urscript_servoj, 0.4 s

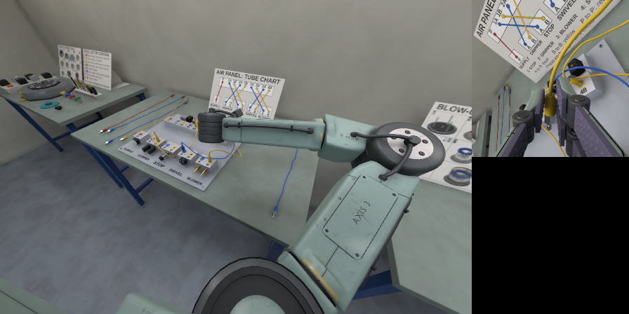R joints 38 108 -81 130 47 -76 -29, 740 240 1022, 85 25 -47, -27 -55 -79, 12. Torso joints 621. Base. Camera 234 24 1354, 69 22 -69, 30 -95 0
servoj([0.6613, 1.8876, -1.4119, 2.2702, 0.8237, -1.3215, -0.5083])
rq_move(229)
set_torso([0.621])
set_base([0.000, 0.000, 0.0000])

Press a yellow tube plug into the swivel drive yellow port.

servoj([0.3400, 1.9043, -1.6108, 2.3448, 0.4558, -1.6114, -0.9563])
rq_move(254)
